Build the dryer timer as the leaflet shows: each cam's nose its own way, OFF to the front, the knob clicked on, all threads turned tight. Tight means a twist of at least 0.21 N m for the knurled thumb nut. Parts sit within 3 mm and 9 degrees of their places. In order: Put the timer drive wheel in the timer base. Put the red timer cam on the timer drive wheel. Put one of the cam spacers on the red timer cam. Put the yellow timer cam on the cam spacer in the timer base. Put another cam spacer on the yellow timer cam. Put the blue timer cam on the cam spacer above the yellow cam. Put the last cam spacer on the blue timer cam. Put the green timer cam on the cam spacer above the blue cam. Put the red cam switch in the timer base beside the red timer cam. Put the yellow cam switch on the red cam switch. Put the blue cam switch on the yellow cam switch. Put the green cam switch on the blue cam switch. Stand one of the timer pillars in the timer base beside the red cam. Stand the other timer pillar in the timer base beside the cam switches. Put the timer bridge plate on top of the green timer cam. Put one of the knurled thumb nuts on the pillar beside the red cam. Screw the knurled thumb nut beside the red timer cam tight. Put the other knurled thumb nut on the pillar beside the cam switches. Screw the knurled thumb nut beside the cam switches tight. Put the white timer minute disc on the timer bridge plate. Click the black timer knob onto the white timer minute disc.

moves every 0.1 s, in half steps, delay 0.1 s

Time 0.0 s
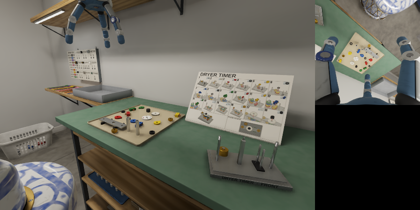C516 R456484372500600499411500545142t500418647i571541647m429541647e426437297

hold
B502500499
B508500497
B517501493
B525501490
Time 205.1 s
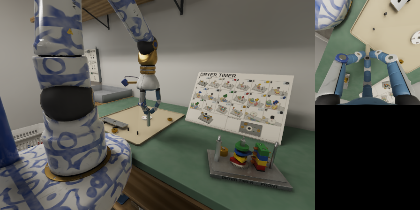C516 R495546390499600500539500592011t500486646i511506646m488506646e455437337

R591482450500454498500
R589482450498454498500
R591480450498454496500e493508578
R591480450498454496500e505512584
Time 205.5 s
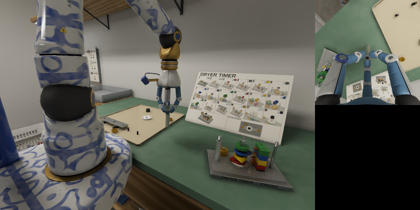C516 R512543380499600500510500599011t500486646i511506646m488506646e455437343

R591480450498454498500e525516574
R591480450498456498500e543520557
R591480450500456498500e553522543
R589480448500454498500e561522531
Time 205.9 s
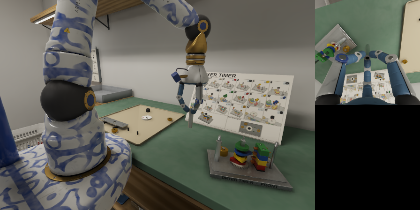C516 R532538369499600499476501597011t500486646i511506646m488506646e460441359

R589480448500454498500e566524521
R589480448500454498500
R589480450498454498500
R589478450498454496500
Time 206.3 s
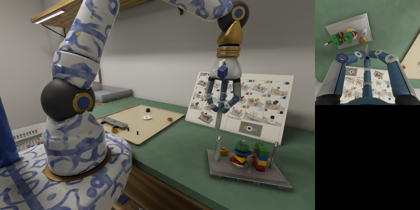C516 R552534358499600500444500583011t500486646i511506646m488506646e475446364

R589478448500454496500
R585480449500456498500
R581484455500460498500e574542481
R569492461500464498500
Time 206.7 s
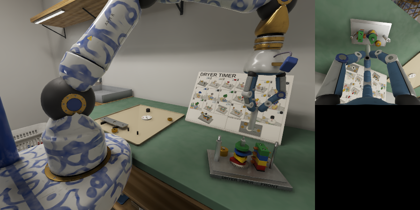C516 R572529347500600499419500559011t500486646i511506646m488506646e492454361

R548510473500474498500
R530526481500486498500
R514526494500494498500i494497498e512506488
R504518498e500496488
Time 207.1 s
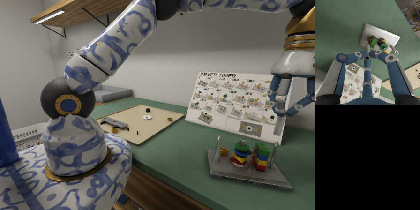C516 R583531341500600499409500541011t500486646i511506646m488506646e504462357

R500508498e498494492
R500504500e498496494
R500502502e498498496
Ri493496496
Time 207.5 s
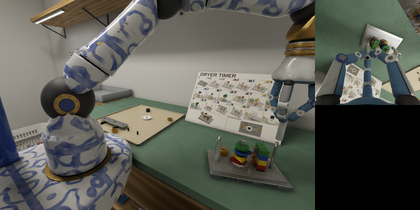C516 R584534340500600499409501541011t500486646i512507647m488506646e504461355

hold
hold
hold
R498502500498498502500
